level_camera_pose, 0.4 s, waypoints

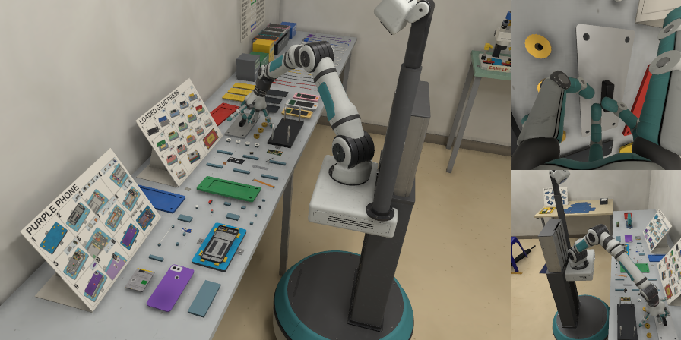R -28 993 1842, -35 94 0, -32 -11 94, 18, tips 0 -17 133, 113 -37 129, 10 14 133, -10 14 133, -113 -36 129. Base. Camera 1033, 0 57 82, 100 -1 0
R493748711465594500468489594018t500500500i500500500m500500500r500500500l500500500 B500500500

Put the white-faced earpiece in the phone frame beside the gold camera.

R488749696464593499467489594018l499497497
